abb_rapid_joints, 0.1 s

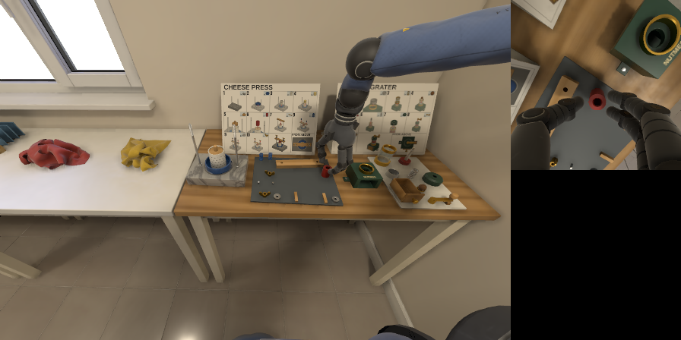R joints 133 51 -133 121 -70 17 -48, 645 -347 886, 1 0 -100, -93 -37 0, 38, tips 0 -32 177, 15 29 178, -15 29 178. Torso joints 527. Base. Head -6 42. Camera 138 -15 1349, 73 -7 -68, -11 -99 0
MoveAbsJ [132.6,50.7,-133.0,121.1,-70.3,17.2,-48.4], vmax, fine, tool0;
g_MoveTo 38.4;
Set_thumb [0.0,-31.9,176.7];
Set_index [15.2,28.6,178.5];
Set_middle [-15.2,29.4,178.3];
Set_torso [527.4];
Set_base [0.0,0.0,0.0];
Set_head [-6.0,42.3];

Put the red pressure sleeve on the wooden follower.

MoveAbsJ [130.5,51.4,-131.2,121.0,-71.1,15.9,-48.5], vmax, fine, tool0;
g_MoveTo 28.8;
Set_thumb [0.0,-26.9,176.7];
Set_index [15.2,22.6,178.5];
Set_middle [-15.2,23.5,178.3];
